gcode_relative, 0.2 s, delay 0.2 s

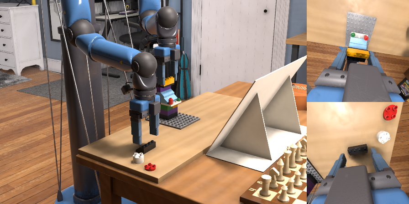R 437 -262 66, 0 0 -100, 5 -100 0, 76. L 325 1 171, 0 0 -100, -1 -100 0, 63. Base. Camera 1198 -1174 561, -59 74 -31, 78 62 -1

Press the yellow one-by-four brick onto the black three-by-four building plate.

T1 G91 G1 X0.1 Y-0.3 Z-9.2 A0.0 B0.0 C0.6 S76.0
T2 G91 G1 X0.0 Y0.0 Z0.0 A0.0 B0.0 C0.0 S53.1
